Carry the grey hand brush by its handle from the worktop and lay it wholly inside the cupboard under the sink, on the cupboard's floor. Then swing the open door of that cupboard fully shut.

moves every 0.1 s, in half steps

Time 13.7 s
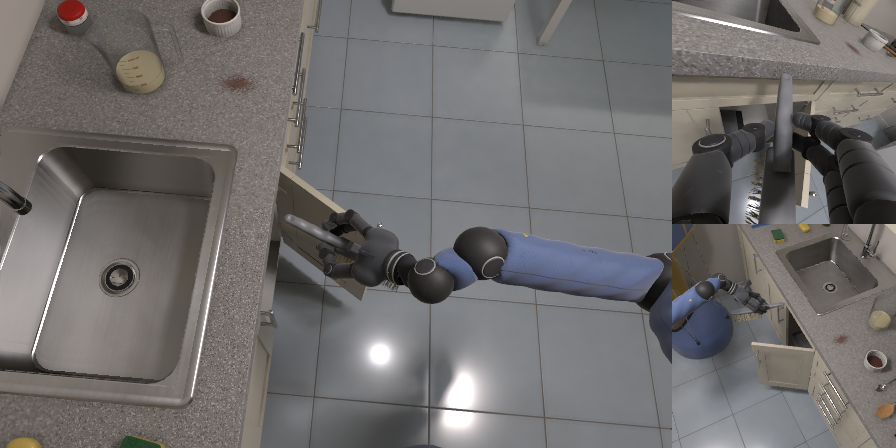C568 R505741343437559550542471586017t500478676i515520677m485514678e668733318

hold
R501500498
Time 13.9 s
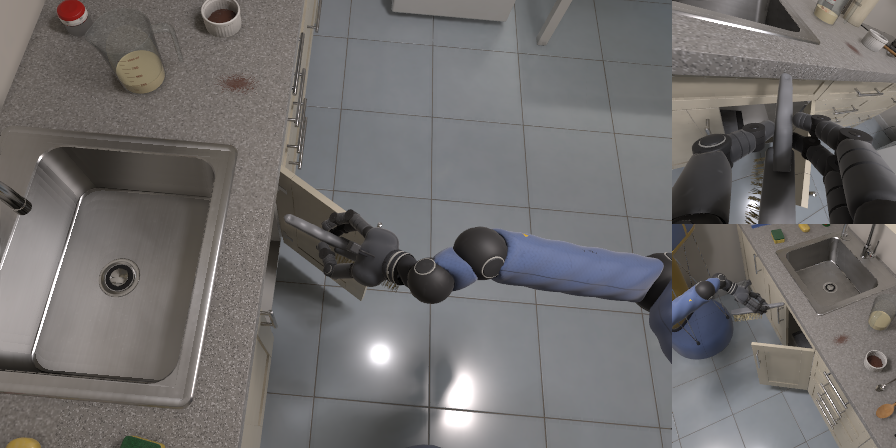C568 R505741343437559550542471586017t500478676i515520677m485514678e668733318

R501508498e511504502
R499516497e508514503
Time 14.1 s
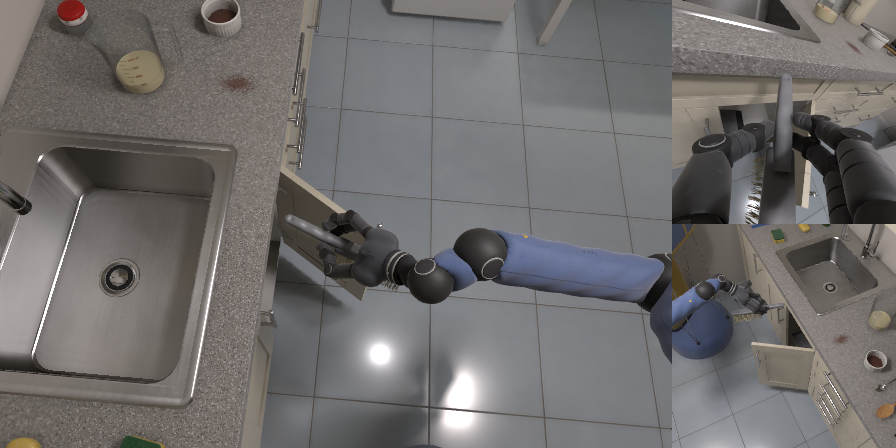C568 R505743344437559550542471586017t500478676i515520677m485514678e669733318

R499524497e505526503
R499528497e505532503
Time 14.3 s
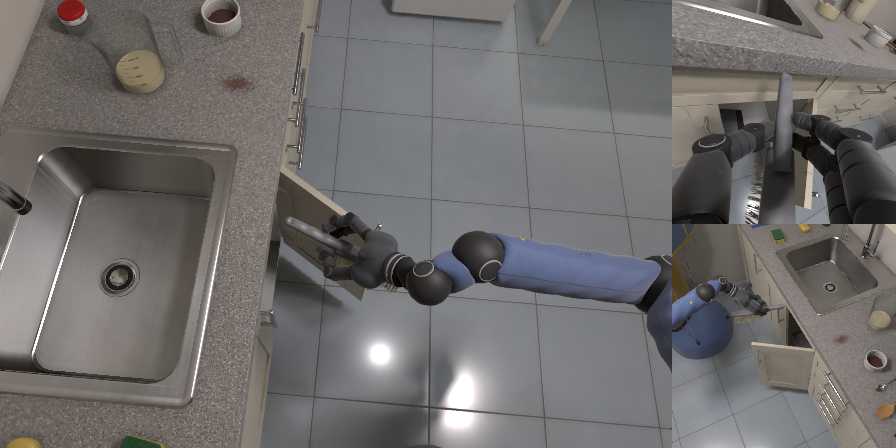C568 R505746344437559550542471586017t500478676i515520677m485514678e669736318

R499536497e507536500
R499542497e511538495
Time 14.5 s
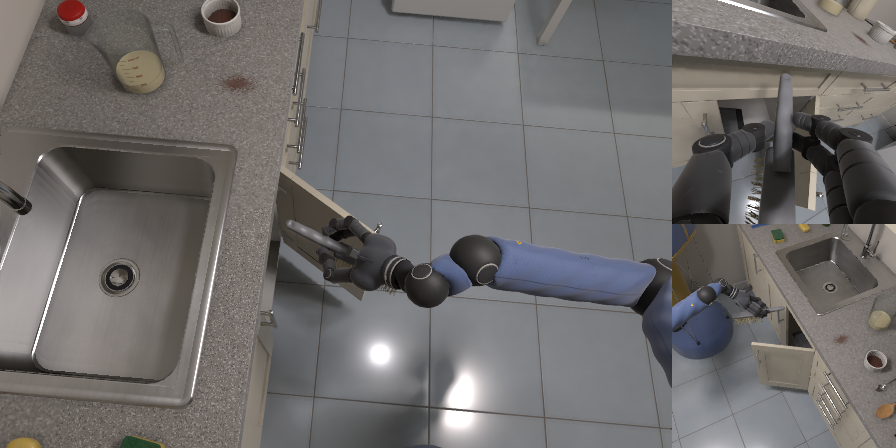C568 R505750344437559550542471586017t500478676i515520677m485514678e669740318

R501538496e509536497
R501534496e507534500
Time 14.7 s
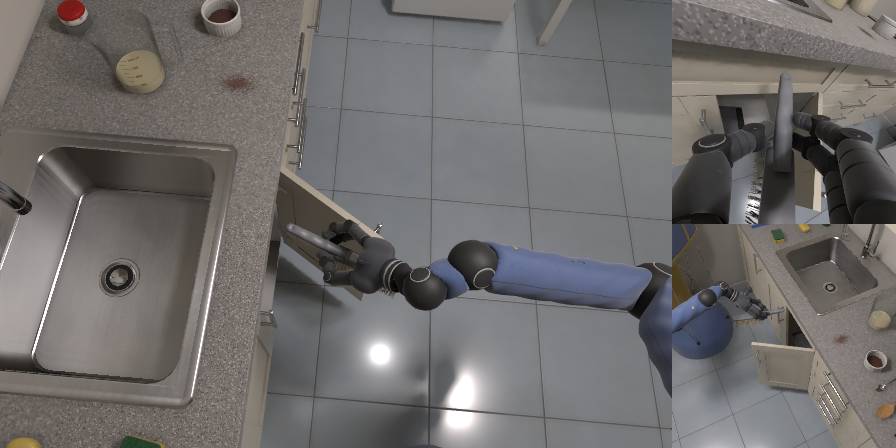C568 R505755343437559550542471586017t500478676i515520677m485514678e670744317

R499530497e506532502
R499528497e504530505
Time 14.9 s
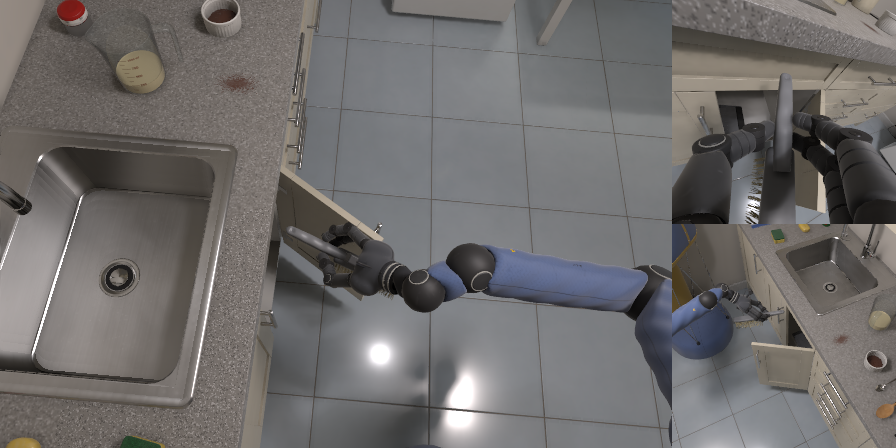C568 R505759344437559550542471586017t500478676i515520677m485514678e670748317

R499530497e505532503
R499528497e502532504
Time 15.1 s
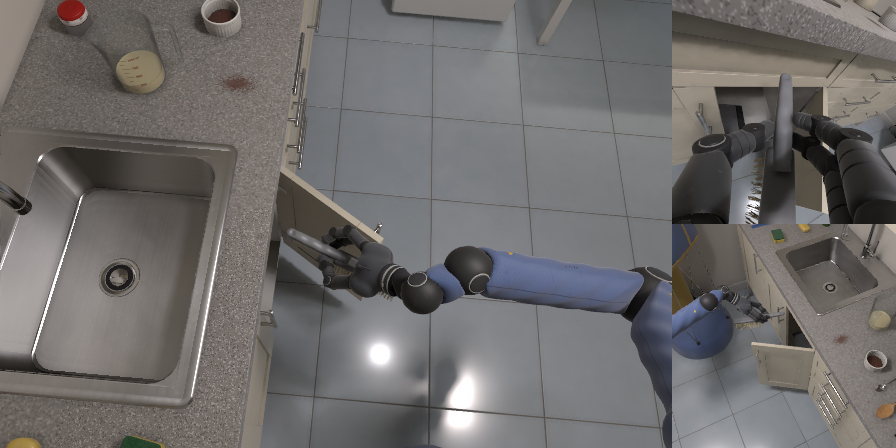C568 R505762343437559550542471586017t500478676i515520677m485514678e670751317

R499530497e503532502
R499528497e502530504
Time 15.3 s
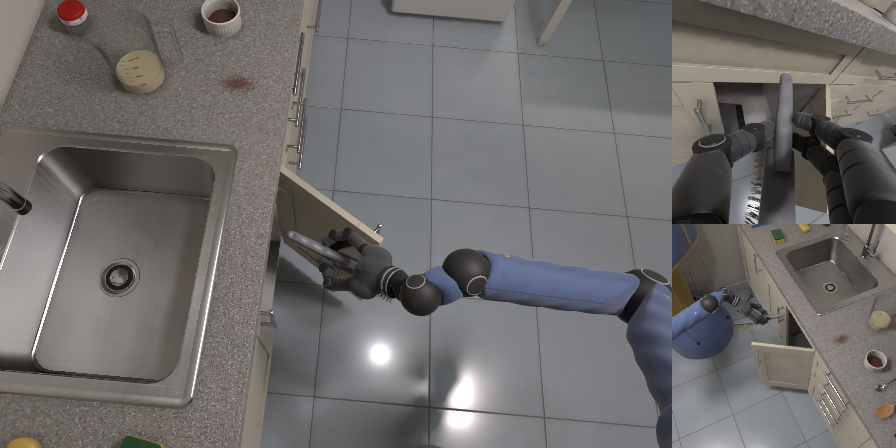C568 R505765343437559550542471586017t500478676i515520677m485514678e670755317

R499530497e505532503
R499528497e502532504
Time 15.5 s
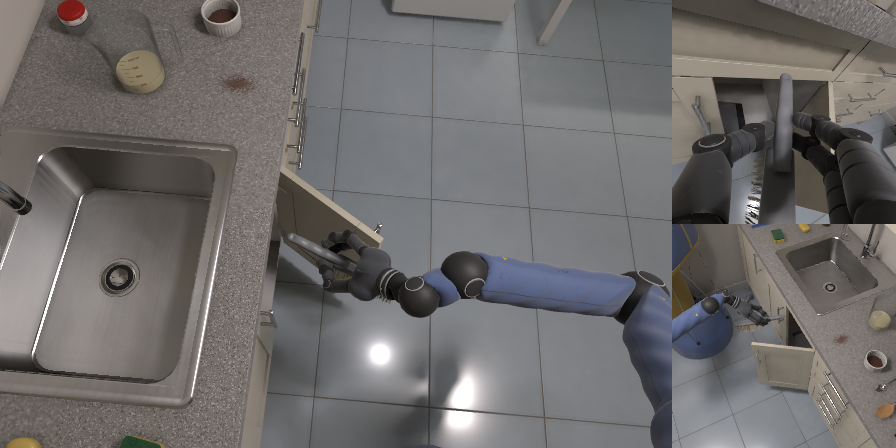C568 R505769343437559550542471586017t500478676i515520677m485514678e670758317

R499528497e502532504
R499530497e505532503
